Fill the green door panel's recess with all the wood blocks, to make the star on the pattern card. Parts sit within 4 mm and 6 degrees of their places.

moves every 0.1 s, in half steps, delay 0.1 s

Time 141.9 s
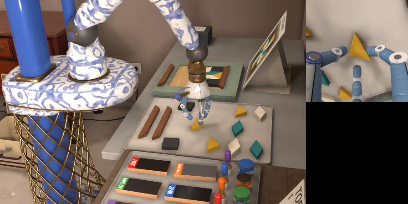C528 R524687571500600500485500599042t500471647i525515647m475515646e478556571

hold
R499500502
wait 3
R500510500
R500520500
R500524500
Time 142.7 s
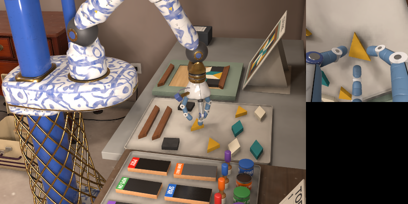C528 R523688571500600500485500599042t500471647i525515647m475515646e479556571

R501522498
R501516498
R500510500t500504500i497498500m502499500
Rt500506500i495497500m504497500
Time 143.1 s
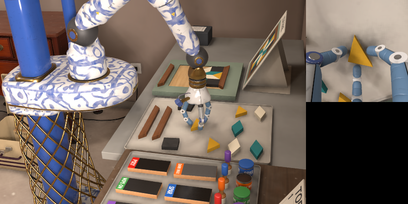C528 R524692571500600500485500599042t500471647i525515647m475515646e481559571

Rt500506500
Rt500506500i495497500m504497500
Ri496497500m504498500
Rt500501500i499499500m504498500
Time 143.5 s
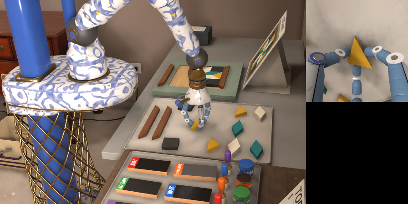C528 R524693571500600500485500599031t500478647i520512647m479512647e482560571

Rt500504498i495497497m504498498
hold
R500498500
R500482500
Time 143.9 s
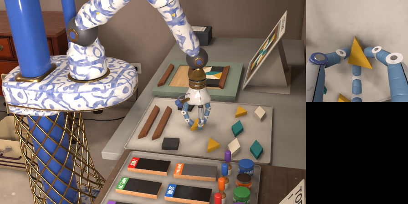C528 R524693571500600500485500599029t500479647i520512647m480511646e482560571

R499466502500502500500
R501462515500506500500e485472522
R501464530500512500500
R504466557500520500500
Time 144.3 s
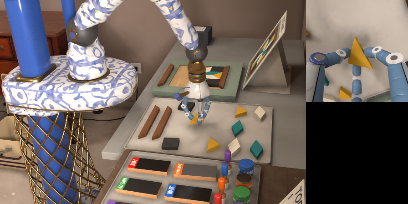C528 R524686573501600500488500599029t500479647i519512646m480511646e479556573

R509468580500528500500
R511472607500536500500
R512478622500542500500
R511488630502544501500
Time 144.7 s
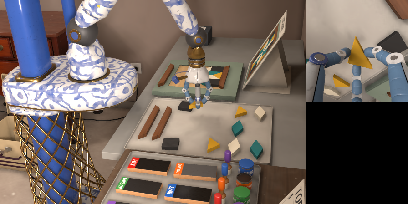C528 R525680591501600500510500599029t500479647i519512646m480511646e479550585

R513496631502546501500
R514500629500546500500
R512502628500546500500
R511500630503544499500
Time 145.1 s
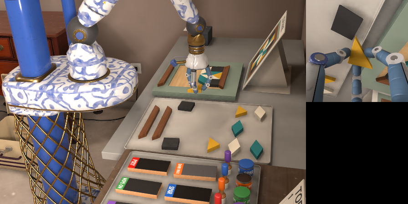C528 R528679619500600499543501590029t500479647i519512646m480511646e482549604

R513500626503544499500
R512500628503546499500
R513500631500546500500
R514498629501544498500
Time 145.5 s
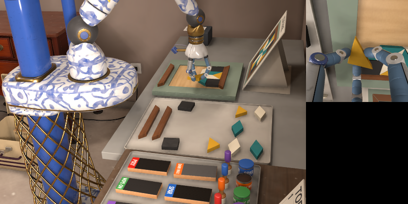C528 R530679647500600500570500572029t500479647i519512646m480511646e483552623

R512500628503544499500
R513506626503544499500
R513514625503544499500
R510518610501540498500
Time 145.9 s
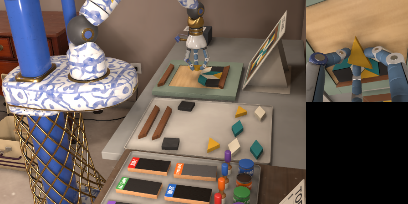C528 R532680674500600500589500545029t500479647i519512646m480511646e482559640

R509520591501532498500
R507514560503520499500
R504510536503512499500
R501504515
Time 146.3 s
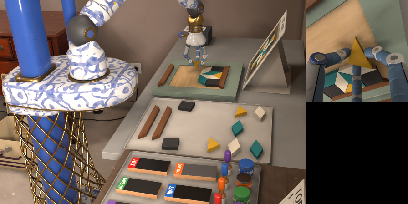C528 R533684691500600500596500526029t500479647i519512646m480511646e482570653

R500500504500502500500
hold
hold
Ri496496499m504498499
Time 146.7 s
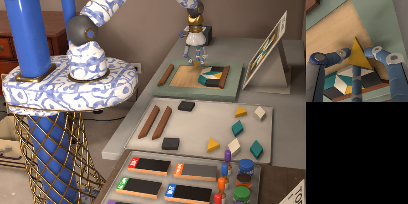C528 R533684693500600500597500524029t500479647i519512646m480511646e482571654

hold
R500506500500498500500
R500514500496492499500
R500520500496492499500
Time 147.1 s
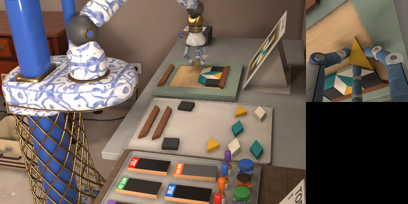C528 R533685693500600500597500526029t500479647i520511647m480512646e482571654

R498522499
R499518497
R501512498
Rt500502499i498499499m502499499
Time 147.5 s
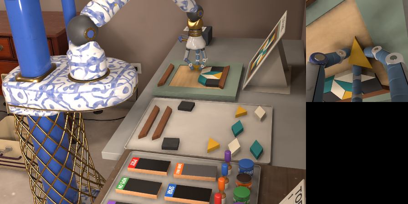C528 R533689692501600498596500528029t500479647i520511647m480512646e483574655

Rt500499500i499500500m501500500
Ri501501500m499500500
Rt500498500i502501500m498501500
Rt500498500i502501500m498501500
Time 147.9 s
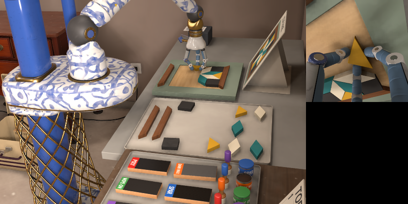C528 R533689692501600498596500528032t500477647i521512647m479512647e483574655

Rt500498500i502501500m498502500
Rt500498500m499501500
hold
R500498500493502495500
R500492500485506484500
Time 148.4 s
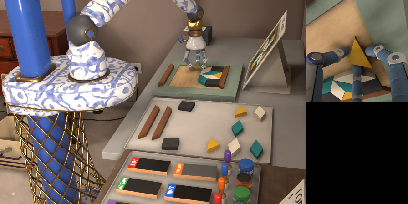C528 R533689692501600498596499528036t500474647i523513647m477513647e483574655

R499490502479506475500
R499490504476504474500
R504494500480502480500
R513498494
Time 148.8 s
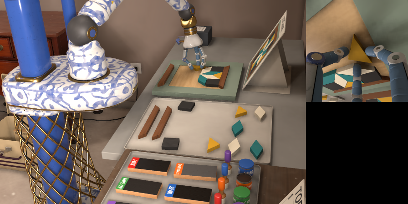C528 R534688692517597483596488526037t500474647i523513647m477513647e474574664

R521498491497500497500
R522498491i499500500
R521500491
R521500491
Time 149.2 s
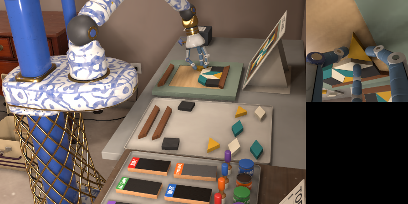C528 R538687691519596480596486526037t500474647i523513647m477513647e474576666

R518500492
hold
R503500499
hold
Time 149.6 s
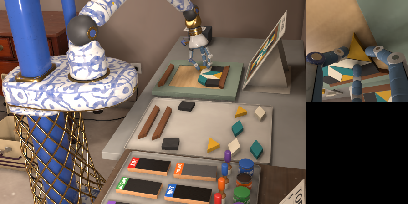C528 R541688689519596480596486526036t500474647i522513647m477513647e476577665

hold
hold
hold
R497492503
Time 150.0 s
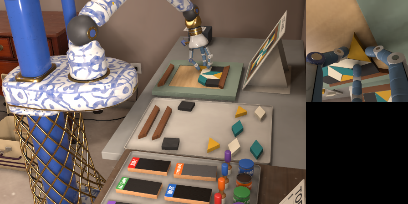C528 R541688689519596480596486526036t500474647i522513647m477513647e476577665

R493488506
R494484504
R498482499t500498500i502501500m499501500
R499474487t500497500i503501500m498501500
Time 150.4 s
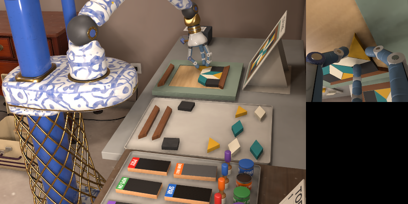C528 R540685690519596481596486526036t500474647i522513647m477513647e475576665

R499470470502502501500e490466488
R497474445504506501500e491458478
R495482423504508501500e499452463
R495490400504508501500e507450452
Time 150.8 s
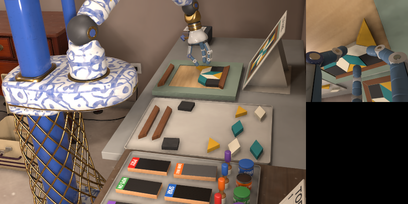C528 R540680682519597482596486523041t500471647i525514647m476514647e473569662

R494496385506510502500e510452444
R492500378507510503500
R492500379507510505500
R492498379505510504500
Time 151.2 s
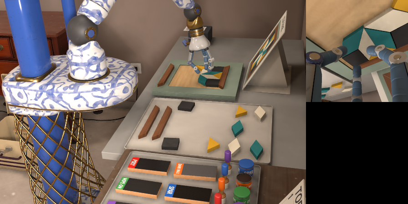C528 R539679658516598486598486516042t500471647i525514647m475514647e475559650

R492500378505512504500
R492500378505512504500
R494500378505510504500
R493500376505510504500
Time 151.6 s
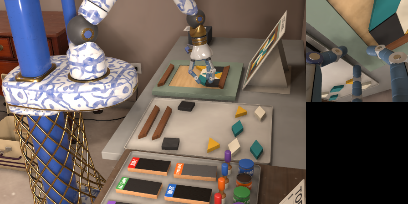C528 R537679632513599488599488508042t500471647i525514647m475514647e479553635

R493500376505510504500
R492498378505510504500
R492500379505512504500
R492500379505512504500
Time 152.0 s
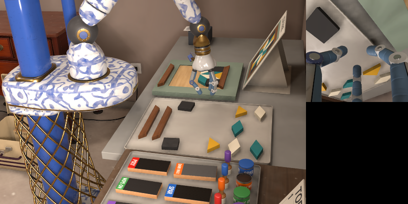C528 R536679606509599492600491500042t500471647i525514647m475514647e483550617

R494500378505510504500
R492498378503510503500
R492500379503510503500
R492502378505512504500
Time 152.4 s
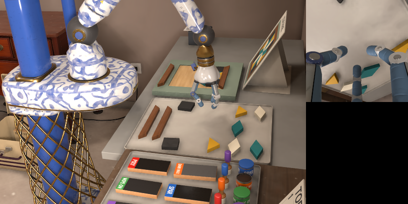C528 R535679580506600494599493492042t500471647i525514647m475514647e484551599

R494508380505512504500
R492520378505510504500
R492530379503510503500
R492530395503510503500
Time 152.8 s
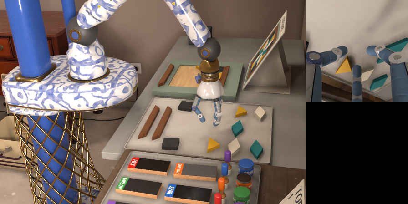C528 R534682554503600498599497483042t500471647i525514647m475514647e484556582

R497522418501508503500
R498514444
R498510465500502500500
R498504482
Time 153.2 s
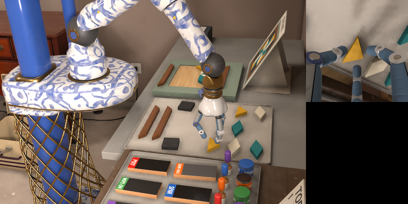C528 R533687538501600500598499479042t500471647i525514647m475514647e486564571

hold
hold
hold
R501510503
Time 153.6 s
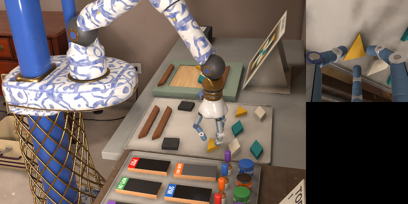C528 R533687537501600500598499479042t500471647i525514647m475514647e486565569

R501520503
R502524501
R501522498
R500516500
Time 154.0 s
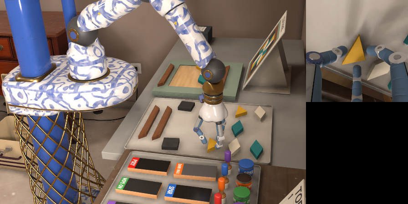C528 R533691537501600500598499479042t500471647i525514647m475514647e487568569

R500510500t500504500i496498500m503498500
Rt500506500i494497500m505497500
Rt500506500
Rt500506500i494497499m505497500
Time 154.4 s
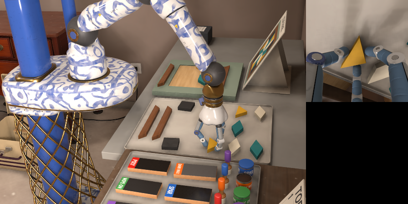C528 R533693537501600500598499479033t500476647i521512647m479513647e488569568

Rt500502499i497498498m502499499
Rt500503498i495497497m504497498
R500496500
R499482502m504498498
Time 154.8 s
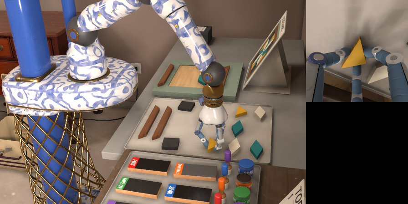C528 R533693537501600499598499479030t500477647i519511646m480511647e488569568

R499466504i497498499
R499462515500496500500
R498464529500490500500
R497466554502480501500
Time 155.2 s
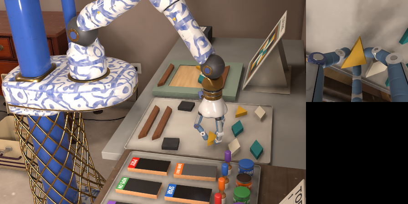C528 R533686539501600499598499481030t500477646i519511646m480511646e486565570

R495466577502472501500
R493472600499462502500
R491480616499456502500
R490488624500454500500
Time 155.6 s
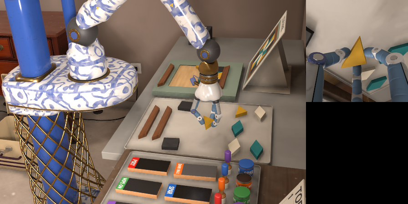C528 R531680557501600499600499504030t500477646i519511646m480512646e483556578

R491496627502454501500
R492500625501454503500
R492500623501454503500
R491500622500454500500
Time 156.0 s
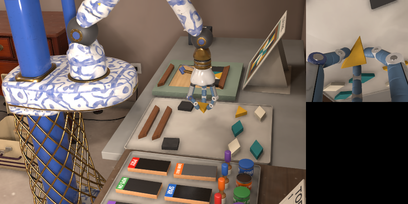C528 R529679584500600500593500537029t500477646i519511646m480512646e481550589

R490498624500454500500
R491500627502454501500
R492500625502454501500
R491500622502454501500
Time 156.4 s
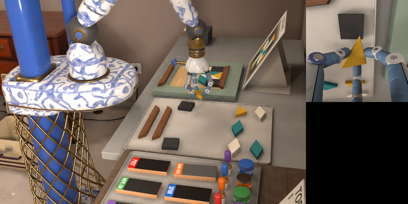C528 R527679610501600500575500566029t500477646i519511646m480512646e481548601

R491500622500454500500
R492506623500454500500
R491514621502456501500
R492518608502460501500
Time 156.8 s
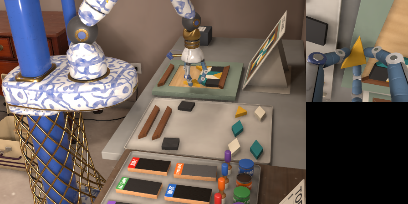C528 R524680637500600500548500588029t500477646i519511646m480512646e482549614

R494518583500468500500
R495514560501478498500
R497510537503486499500
hold
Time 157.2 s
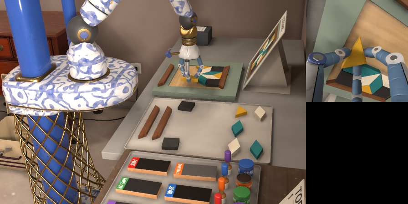C528 R522684653500600500529500596029t500477646i519511646m480512646e485554623

R501500503
R500500500
hold
hold
R499508497500502500500
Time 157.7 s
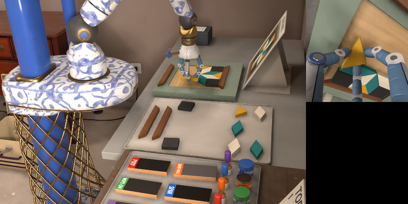C528 R523684654500600501527499596029t500477646i519511646m480512646e485555624

R500518496
R501524498500502500500
R502522501
R500516500
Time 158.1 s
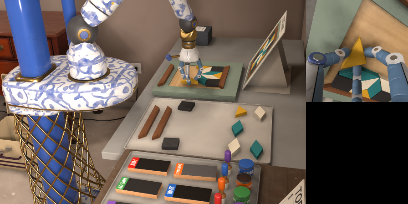C528 R523688654500600501529499596029t500477646i519511646m480512646e487557625

R500508500i498498499m502498499
Rt500501500i499499500m501499500
Rt500499500i501500500m499500500
Rt500498500i501501500m499501500
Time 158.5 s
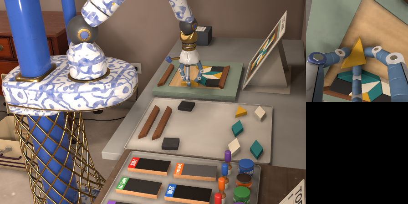C528 R523689654501600501529499596031t500476647i520512647m479512646e488558625

Rt500498500i502501500m498501500
Ri501501500m499501500
R498500499499500497500
R499496497502500484500
R499490497507498469500
R496490500510498463500i501500500
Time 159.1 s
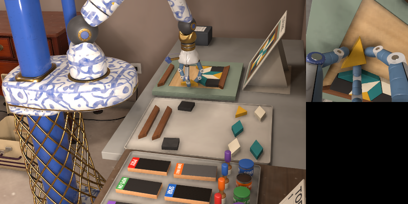C528 R523689654505600501529498596034t500475647i521513647m478513646e486557627

R497492501508500467500
R509494499503500480500
R518496496501500492500
R524498494t500499500
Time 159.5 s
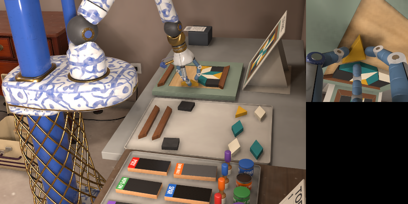C528 R524687654527596507526486596035t500475647i522513647m478513646e477552638

R523500496m499500500
R522500498
R521500495
R514500497
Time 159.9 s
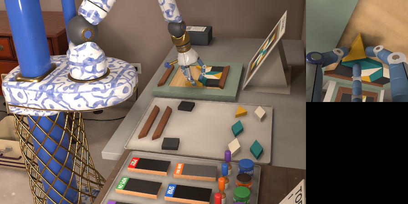C528 R529687653527596507526486595036t500474647i522513647m478513646e479553635

R507500498
hold
hold
hold
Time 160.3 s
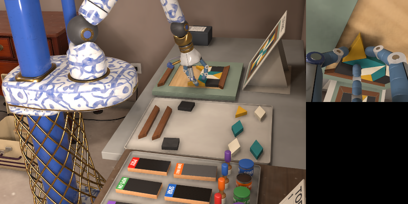C528 R531687653527596507526486595036t500474647i522513647m477513646e480554634

R498494499
R496488499
R496484499
R497482497t500497500i502502500m498501500
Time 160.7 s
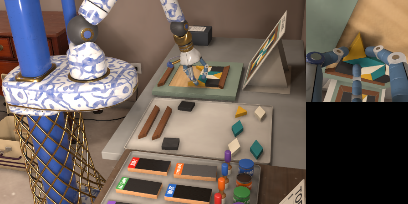C528 R530686652528596507526486595036t500474647i522513647m477513646e480553634

R503476486499502502500t500492500i507504500m493504500
R509470469500504504500t500491500i508505500m492505500
R516474446502510505500
R523480421502514507500
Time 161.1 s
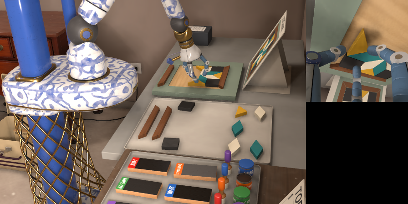C528 R531681649526596506528486595049t500467647i527516647m472516647e479550628

R530490398503518510500
R533496382502522511500
R534500374501522513500
R536500375501522513500
